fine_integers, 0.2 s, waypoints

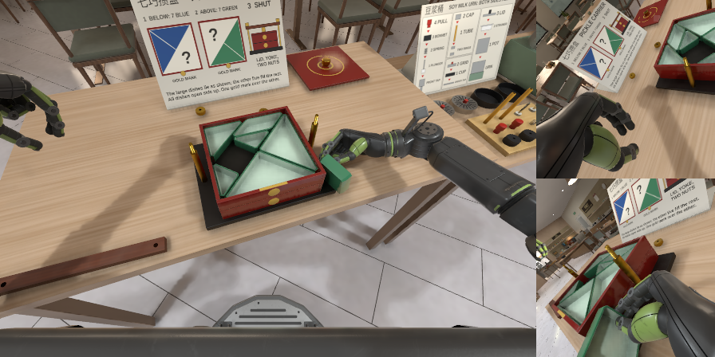R 450 -140 60, -56 78 -29, 82 57 -4, 0, tips 14 39 124, 23 52 126, 5 53 125, -10 41 59, -21 40 53. L 370 368 224, 0 0 -100, -93 37 0, 19, tips 15 -30 124, 24 -64 125, 7 -64 126, -10 -40 66, -22 -39 60. Base. Head 0 55. Camera 93 1 498, 57 0 -82, 0 -100 0
44982,-14007,6050,-9112,-16774,-6252,0,1437,3946,12385,2320,5232,12576,533,5314,12531,-956,4056,5856,-2128,4024,5346,37019,36766,22368,17577,-25991,44,1861,1517,-3005,12433,2413,-6362,12535,664,-6370,12560,-992,-3997,6581,-2157,-3884,5951,0,0,0,-4,9606

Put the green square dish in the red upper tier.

45057,-14257,6261,-9114,-16766,-6243,0,1693,5786,11695,2094,4224,12172,506,4489,12150,-961,4130,5711,-2110,4079,5262,37028,36760,22367,17583,-26001,52,1853,1484,-2986,12429,2410,-6388,12534,661,-6421,12565,-999,-4007,6574,-2099,-3890,5920,-5,-1,1,-5,9601
